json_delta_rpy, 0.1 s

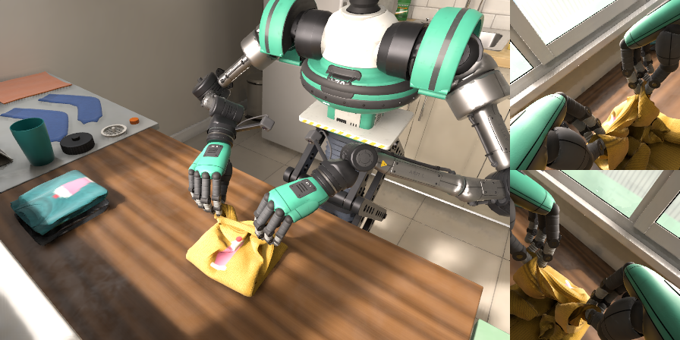R 510 -57 95, 27 25 -93, 88 34 34, 0, tips 16 44 122, 19 59 126, 4 56 124, -13 51 121, -28 53 110. L 498 61 95, 27 -27 -93, -87 34 -35, 0, tips 17 -43 122, 23 -59 125, 4 -58 126, -13 -52 122, -27 -54 109. Base. Camera 874 333 563, -64 -51 -58, -63 78 0

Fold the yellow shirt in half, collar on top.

{"right": {"position": {"x": -3.7, "y": -0.5, "z": -5.7}, "rotation": {"roll": 0.4, "pitch": -0.8, "yaw": -0.3}}, "left": {"position": {"x": -4.5, "y": -0.4, "z": -5.1}, "rotation": {"roll": -0.4, "pitch": -0.6, "yaw": 0.2}}}
